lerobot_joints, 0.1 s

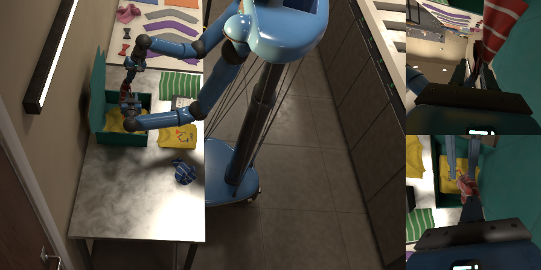R joints -39 36 82 2 -98 96, 555 181 312, 24 24 -94, 79 51 34, 2. L joints 31 12 80 79 -101 -90, 525 232 257, 34 -92 -20, 94 34 0, 34. Torso joints 813. Base. Camera 53 1448 1653, 4 -62 -79, -96 -23 13
{"right_j1.pos": -39.2, "right_j2.pos": 36.2, "right_j3.pos": 81.7, "right_j4.pos": 1.9, "right_j5.pos": -97.8, "right_j6.pos": 96.1, "right_grip.pos": 2, "left_j1.pos": 31.0, "left_j2.pos": 12.1, "left_j3.pos": 79.5, "left_j4.pos": 78.5, "left_j5.pos": -101.0, "left_j6.pos": -90.3, "left_grip.pos": 36, "t1.pos": 812.7, "forward.pos": 0.0, "left.pos": 0.0, "turn_left.pos": 0.0}

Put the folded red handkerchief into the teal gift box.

{"right_j1.pos": -39.2, "right_j2.pos": 36.2, "right_j3.pos": 81.7, "right_j4.pos": 1.9, "right_j5.pos": -97.9, "right_j6.pos": 96.2, "right_grip.pos": 0, "left_j1.pos": 29.9, "left_j2.pos": 12.7, "left_j3.pos": 79.3, "left_j4.pos": 78.2, "left_j5.pos": -101.0, "left_j6.pos": -90.3, "left_grip.pos": 36, "t1.pos": 812.7, "forward.pos": 0.0, "left.pos": 0.0, "turn_left.pos": 0.0}
